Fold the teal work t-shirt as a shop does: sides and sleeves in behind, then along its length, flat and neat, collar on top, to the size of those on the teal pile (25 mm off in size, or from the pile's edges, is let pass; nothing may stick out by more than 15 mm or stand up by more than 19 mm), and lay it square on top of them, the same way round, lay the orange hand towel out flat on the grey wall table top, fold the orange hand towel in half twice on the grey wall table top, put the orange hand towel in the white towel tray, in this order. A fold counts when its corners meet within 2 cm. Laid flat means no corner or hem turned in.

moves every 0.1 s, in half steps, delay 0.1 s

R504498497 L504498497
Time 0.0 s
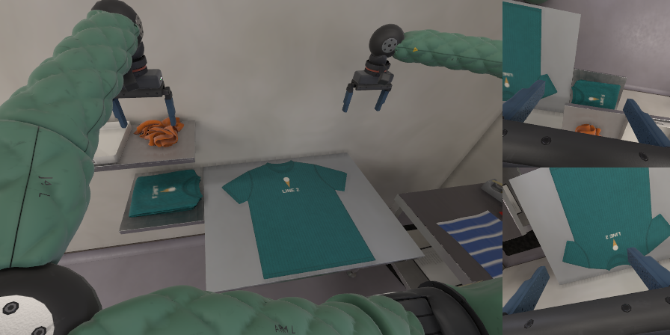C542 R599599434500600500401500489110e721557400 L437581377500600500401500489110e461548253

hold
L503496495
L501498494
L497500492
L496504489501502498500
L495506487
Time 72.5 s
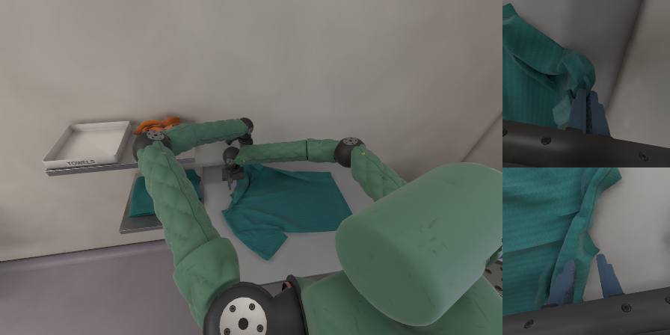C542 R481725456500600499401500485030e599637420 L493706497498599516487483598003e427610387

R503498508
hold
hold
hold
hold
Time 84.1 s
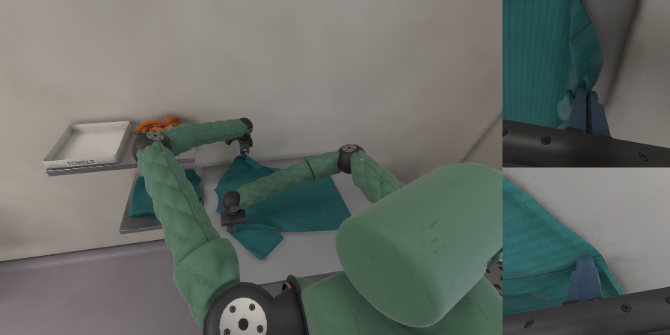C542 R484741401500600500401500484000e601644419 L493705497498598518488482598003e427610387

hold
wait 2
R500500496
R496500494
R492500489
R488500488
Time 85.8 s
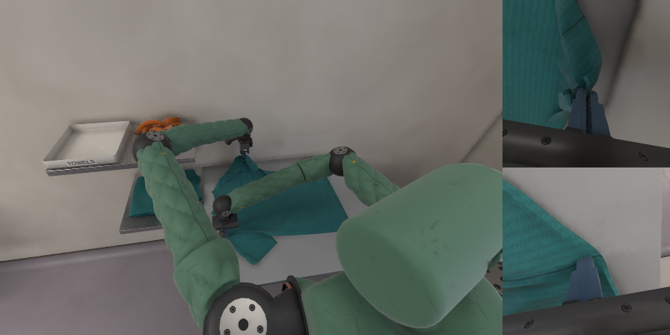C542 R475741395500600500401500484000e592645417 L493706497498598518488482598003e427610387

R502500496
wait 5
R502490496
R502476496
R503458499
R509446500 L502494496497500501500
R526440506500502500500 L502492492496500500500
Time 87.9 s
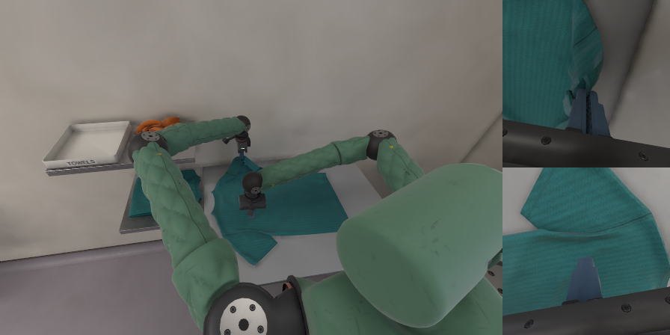C542 R508717406499600500400499491000e631627422 L491703491499600507487492599003e424609384

R578490532500508500500e575502491 L494490480496500500500
R577492534500508500500e571502489 L495494478496500500500
R577494534500510500500e572502488 L497496479494500499500
R574494535500510500500e569502486 L499494479
R573494537500508500500e569500484 L499492479496500500500
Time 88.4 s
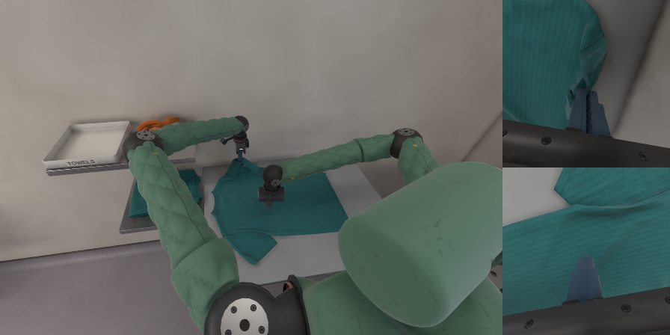C542 R528715415499600500400499499000e652625419 L489702486500600503487497599003e421608382

R575494538500508500500e566500482 L498492477496500500500
R574496535500508500500e561500483 L499494475494500499500
R575498538500508500500 L499496473494500499500
R574498540501508498500 L502498472494500499500
R573500541501510498500 L503502470491500500500
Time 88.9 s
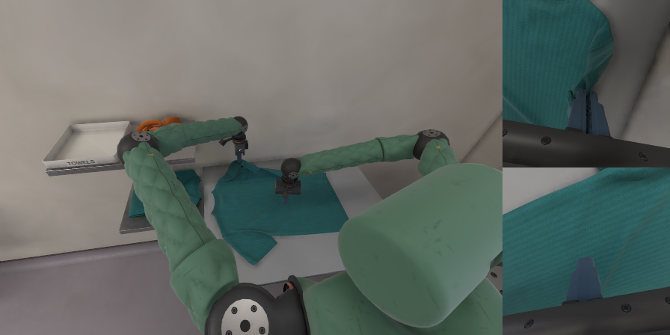C542 R548715426499600500400499507000e670623413 L488701480500600499487501599003e418608380

R572500540500508500500 L504504469491500500500
R572500540500508500500 L505506467492500498500
R572500540500508500500 L504508464492500498500
R571502542500508500500e543504480 L502510463492500498500
R572504545500508500500e539502483 L503512461492500498500
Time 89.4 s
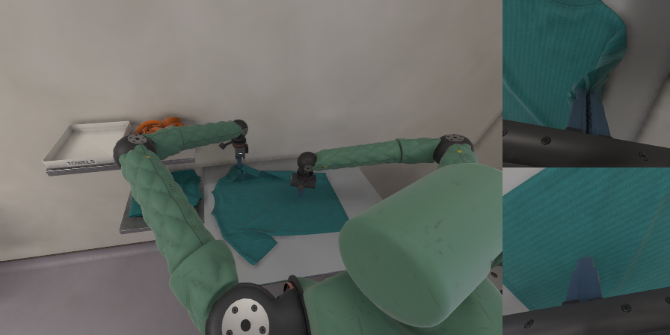C542 R566715437499600500401499514000e685623406 L489703472501600491487509599003e416609378

R569502546500508500500 L504514460491500500500
R569504546500508500500 L504516458491500500500e507514508
R566504547501508498500 L506516459492500498500
R566504547501510498500 L504520458490500498500
R563506550500510500500 L502524454489500499500
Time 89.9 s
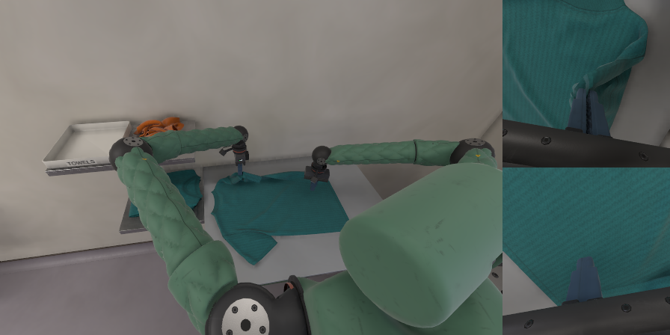C542 R584717449500600500402500522000e696623399 L490708462502599484487516598003e413611377

R561506553500512500500 L503526453487500498500
R561508553500512500500 L503532451487500498500e506526507
R558510554501512498500 L506540450487500498500e510528511
R556512555503514499500 L506544450485500499500e512530512
R555512557502516501500e493508506 L504548449483500499500
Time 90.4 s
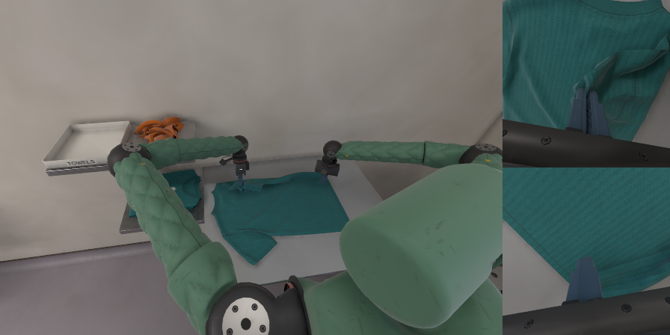C542 R600720464500600499405500532000e701626396 L491718450503596473487527596003e412616376

R546514548500514500500e490512506 L503546457487500498500
R537512539501512498500 L502542468492500498500
R525512527501508498500 L502534477
R512510517500506500500 L501526485
R504504506 L500512491
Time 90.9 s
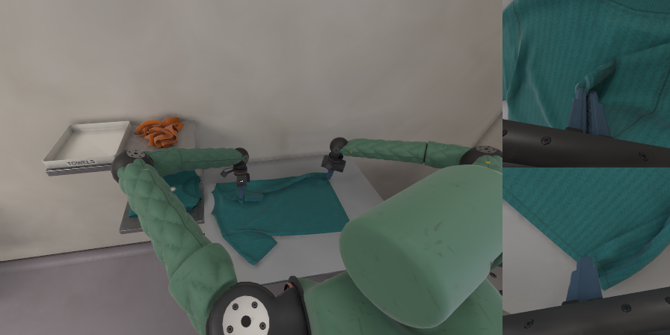C542 R611724475500600499409500542000e701627396 L492729442504594465488535593003e411622376

R502500501
hold
R499496497
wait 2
R496496498 L496498498
R495496497
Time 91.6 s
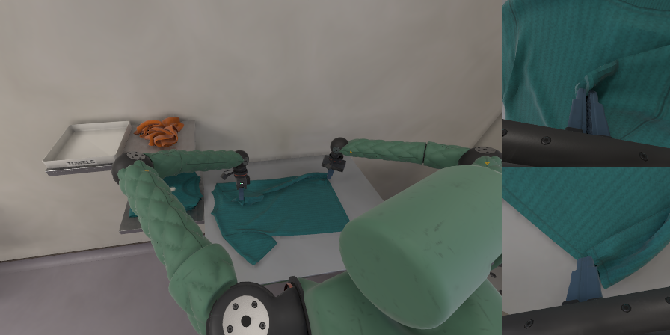C542 R611725476500600499410500543000e701628396 L492730441504594466488535593003e411622376

L496498498
hold
hold
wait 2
R498502499
R499508502
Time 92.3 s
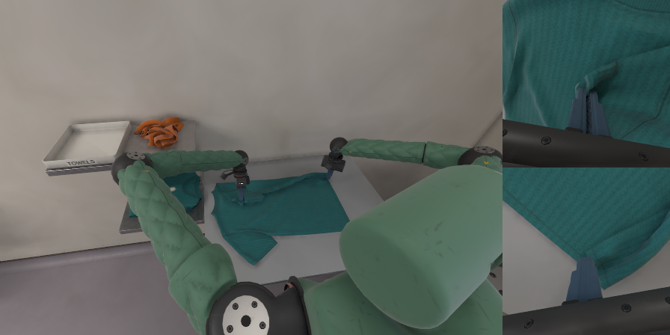C542 R610725476500600499410500543000e701628396 L491731441504594466488535593003e411622376

R499516502503500499500
R500520504
R499526506
R498530508
R497534505
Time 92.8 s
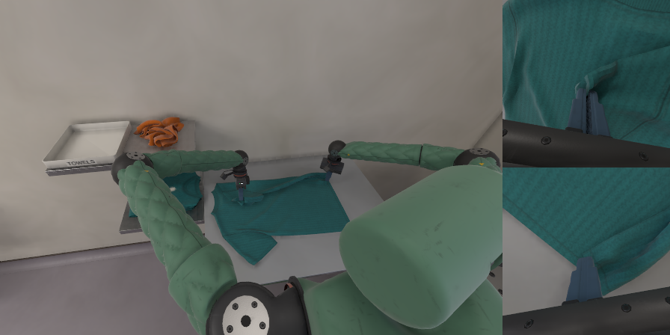C542 R610732478500600500410500543000e699631397 L491731441504594466488535593003e411622376

R497534505
R498530504
R499522502
R500518500
R500512500
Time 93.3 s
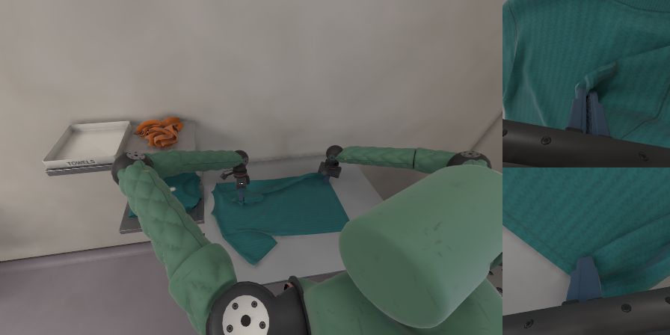C542 R610740479500600500410500543000e696635398 L491731441504594466488535593003e411622376

hold
hold
hold
R502498496
R505498494e488502507
R511498492
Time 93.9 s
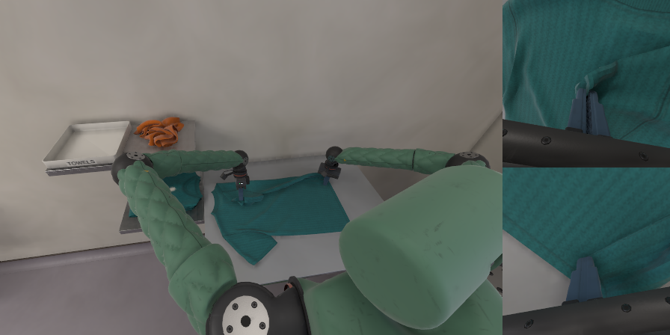C542 R610741479500600500410500543000e696635398 L491731441504594466488535593003e411622376

R513498491
R518500486
R520498485
R520498485
R520498485
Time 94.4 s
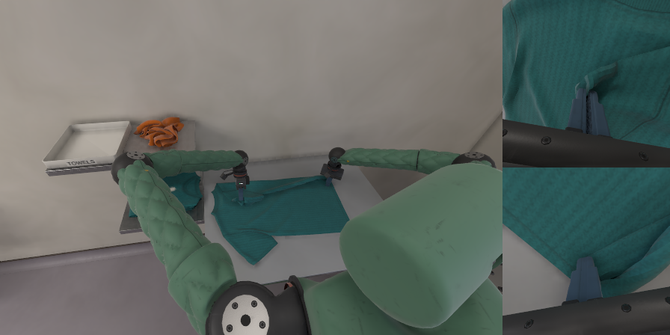C542 R614741476500600501410500543000e700634396 L491731441504594466488535593003e411622376

R519498487
R516498490
R511498492
R508500493
hold
